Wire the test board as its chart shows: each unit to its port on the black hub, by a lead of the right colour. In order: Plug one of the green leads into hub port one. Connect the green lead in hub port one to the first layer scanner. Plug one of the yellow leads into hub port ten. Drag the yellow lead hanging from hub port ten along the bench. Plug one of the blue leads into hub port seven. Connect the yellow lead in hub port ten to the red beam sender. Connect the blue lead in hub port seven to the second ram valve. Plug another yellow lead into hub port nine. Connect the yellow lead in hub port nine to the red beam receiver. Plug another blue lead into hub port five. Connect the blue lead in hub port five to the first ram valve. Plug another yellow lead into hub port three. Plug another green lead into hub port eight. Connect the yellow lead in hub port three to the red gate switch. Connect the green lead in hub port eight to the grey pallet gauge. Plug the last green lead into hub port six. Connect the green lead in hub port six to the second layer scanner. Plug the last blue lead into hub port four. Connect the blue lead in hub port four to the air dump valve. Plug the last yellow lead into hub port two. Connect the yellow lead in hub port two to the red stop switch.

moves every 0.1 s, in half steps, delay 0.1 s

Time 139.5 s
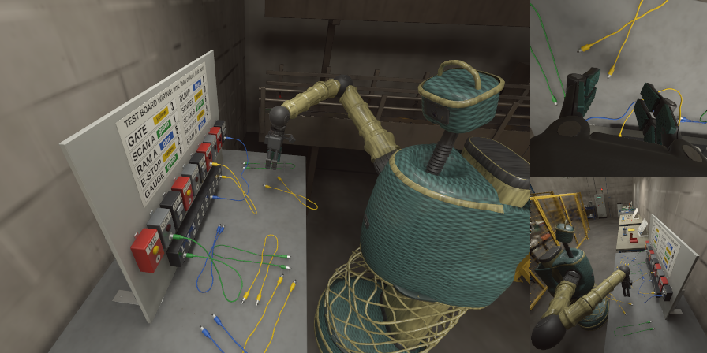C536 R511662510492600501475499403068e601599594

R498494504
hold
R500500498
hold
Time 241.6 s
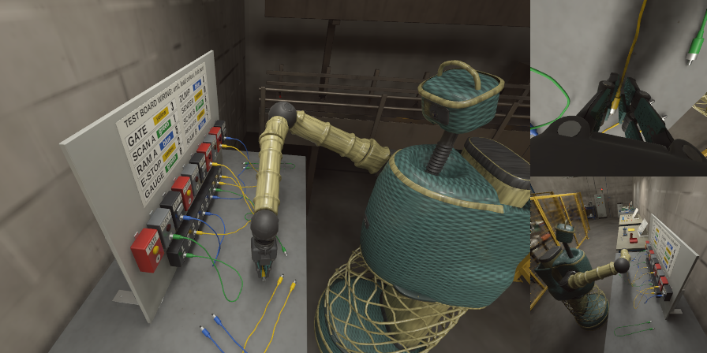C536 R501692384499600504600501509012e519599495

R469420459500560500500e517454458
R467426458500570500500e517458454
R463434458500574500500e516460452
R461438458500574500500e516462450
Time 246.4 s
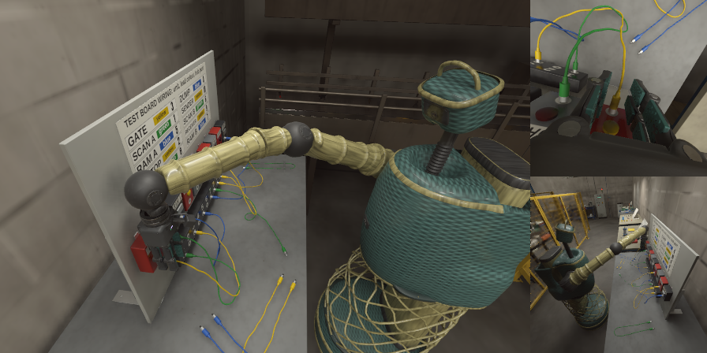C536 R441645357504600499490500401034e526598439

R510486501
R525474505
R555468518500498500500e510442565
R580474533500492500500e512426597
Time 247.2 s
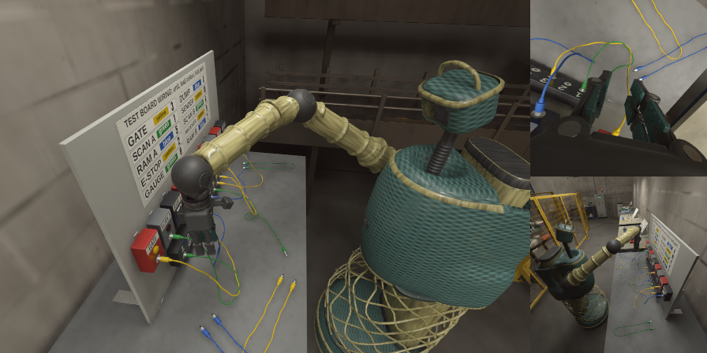C536 R468642369502600501520500402034e530578470

R570536550500430496500e494502583
R567542550502430496500e491512578
R565546551502430498500e491518576
R563548551500428498500e491522574
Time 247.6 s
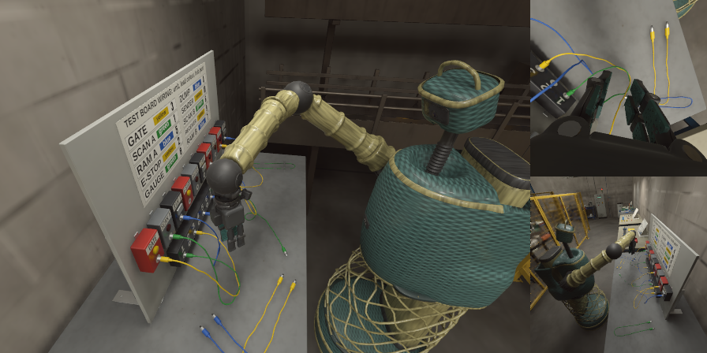C536 R483651380502600503567501426034e529580488

R559550553500428498500e491526572
R557552554502430498500e492532569
R557554552502430498500e492536565
R555556552500430498500e494536565
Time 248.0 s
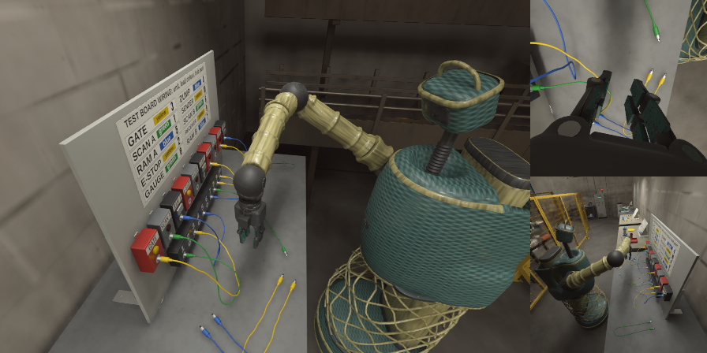C536 R496663392500600504596501472034e528586504

R553556554500432498500e494538565
R555558556500434500500e496540565
R560562559500442500500e502538566
R562566565502456500500e506536566
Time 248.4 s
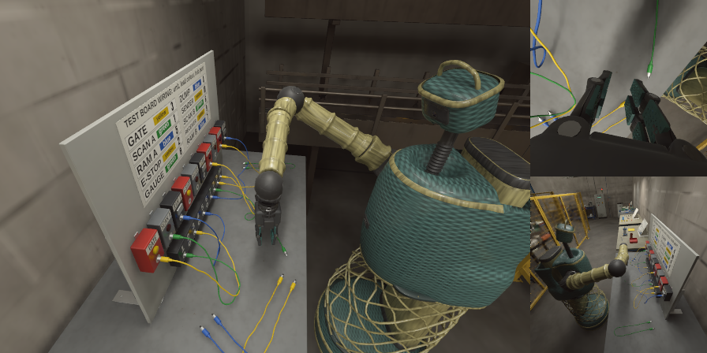C536 R508676405498600504598502522034e527594519

R562568563502474498500e507532560
R555562554e508524549
R539550536e504520532
R520536518
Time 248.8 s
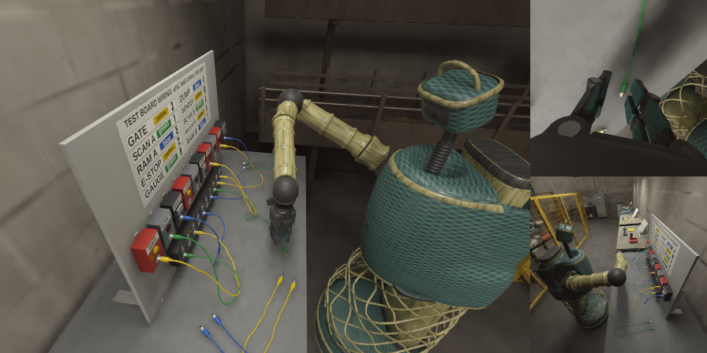C536 R519690416498600504594501533034e528600529

R509520507
R502506502500500500500
hold
hold
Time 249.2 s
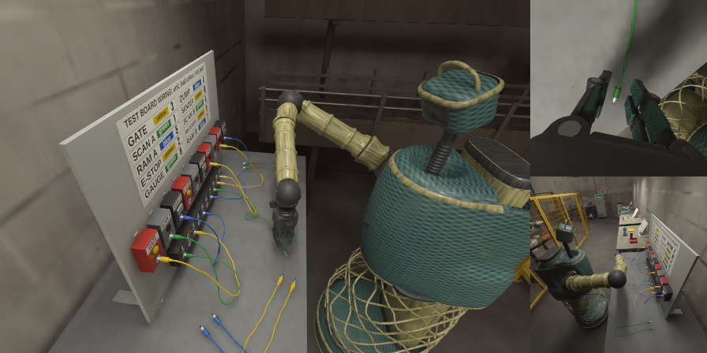C536 R520693417498600504594501533034e528601530

R502516498500498500489
R506534499
R504540500e487524493
R502536500e487524495
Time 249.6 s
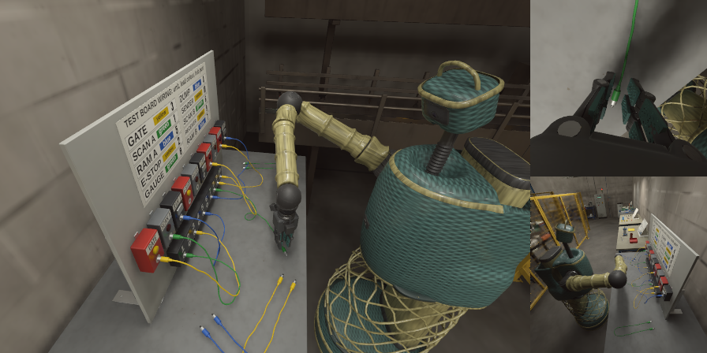C536 R521699417498600504594501534023e527604529

R502528500e491516495
R500518500
R500510500
hold
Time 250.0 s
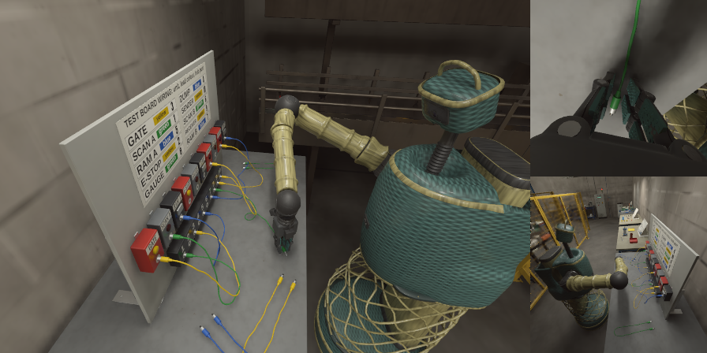C536 R521703417498600504594501534023e526606529

R500504500500500500477
hold
hold
R500502498
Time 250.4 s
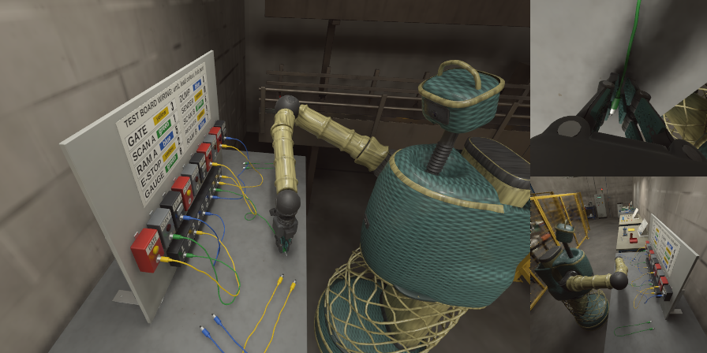C536 R521703417498600503594501534012e526606529

hold
hold
R498486500
R492466501
R477440507502508500500e516476514
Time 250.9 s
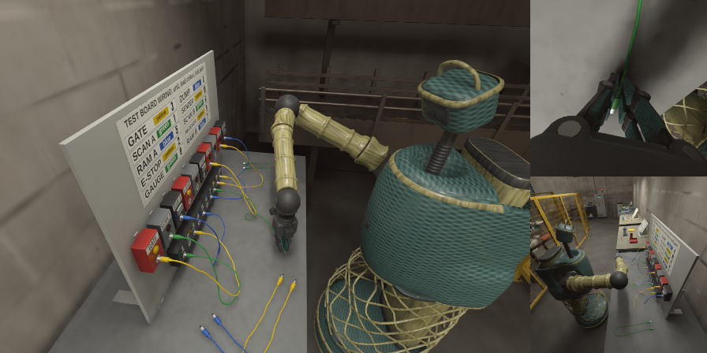C536 R520700417498600504594501534012e527604529

R461424513502518500500e522470519
R452424518500538500500e526464519
R448428518500558500500e526460513
R448438516500568500500e521464508
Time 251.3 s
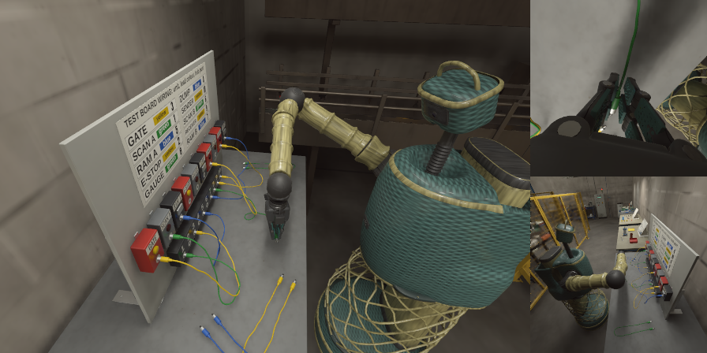C536 R510683421499600504600501506012e532597533

R450446516502572500500e521464504
R452450518502572500500e520464500
R450450518500572500500e520464500
R448450516500572500500e518466498
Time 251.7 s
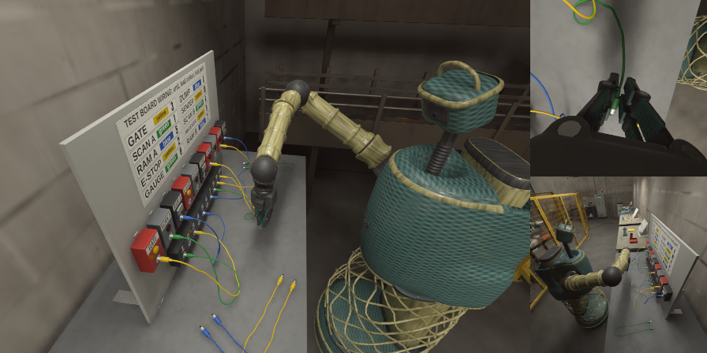C536 R499671425502600504588500452012e536589534

R448454516500572500500e518468496
R448454518502572502500e517468492
R448456518502570502500e515470490
R446456517500570502500e515470488
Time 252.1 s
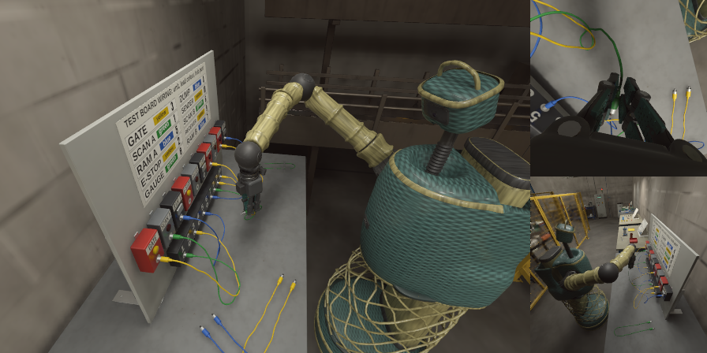C536 R487661429504600502549500413012e540582532

R442458517500572500500e512472484
R434456518500568500500e508476481
R424456521500560502500e503480477
R418460522500540502500e493492475
